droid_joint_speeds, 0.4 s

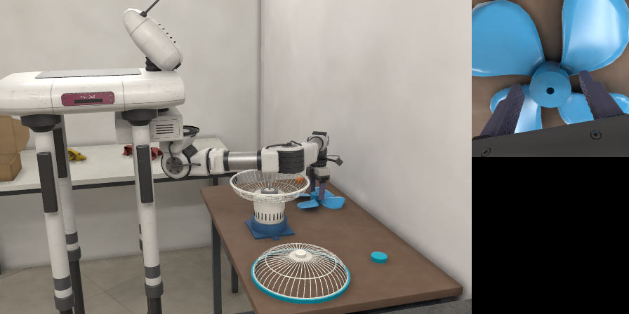R joints 30 94 -94 86 -86 86 53, 798 132 34, 0 1 -100, 6 -100 -1, 67. Torso joints 629. Base. Camera 56 -1466 710, 24 93 -29, 97 -25 -1

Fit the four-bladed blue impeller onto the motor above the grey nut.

[0.00, 0.00, 0.00, 0.00, 0.00, 0.00, 0.00, 0.68, 0.000, 0.000, 0.000, 0.000]
